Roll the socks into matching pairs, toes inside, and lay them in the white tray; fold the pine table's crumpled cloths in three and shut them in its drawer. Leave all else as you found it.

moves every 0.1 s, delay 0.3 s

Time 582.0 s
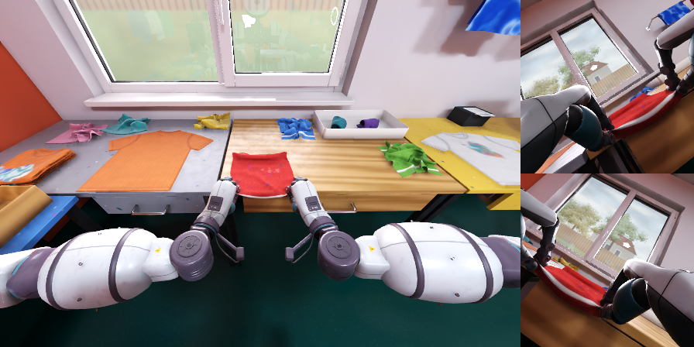C542 R524612351487565575489424564000t521545654i530562655m506567654e646573270 L477611351513566574488575435002t522456654i530435656m506432655e352586272 E500542

R500500498497500500500t500490500m500509500 L499500498498500501500m500489499
R500500498 L499500498498500500500t500503500m500495500
R500500498498500499500 L500501498498500500500
R500501498 L500501498498500500500
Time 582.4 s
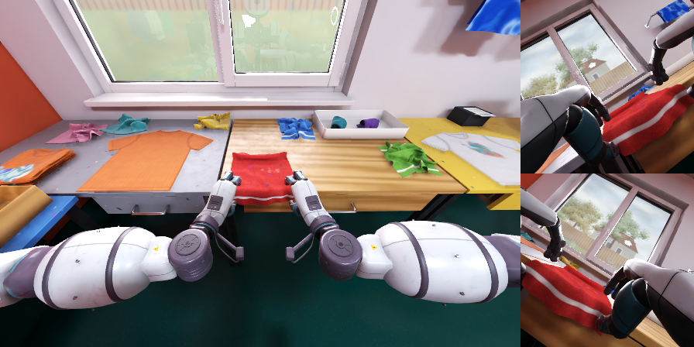C542 R524612350488568572489427567055t522520653i530595655m506595654e646572270 L477611350513568572488573433054t521479653i530405655m506407654e352585272 E500542

R501501499498500500500 L500501498
R501502499 L499502499499500500500
R501502499499500500500 L499502499
R500503499e500497502 L499502499499500500500
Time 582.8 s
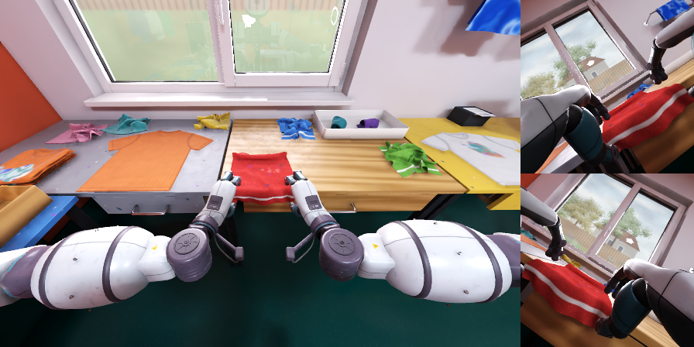C542 R524612349488570571488428569056t522519654i530596655m506596655e646572270 L476612349513570570488572431057t521481653i530404655m506404655e351585272 E500542

R500503499 L500502499
R500502500 L500503500
R501503500499500500500 L500504500
R501504501 L499504501
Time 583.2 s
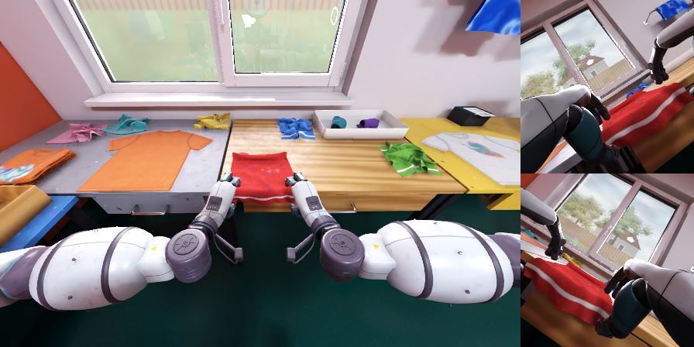C542 R524613348488570570488429569056t522519654i530596655m506596655e646571271 L476613349513571570488571431057t521481653i530404655m506404655e351585271 E500542

R501504501 L499504501
R500504501 L499504501
R500504500 L500504500e500498502
R500504500 L500504500e500498502
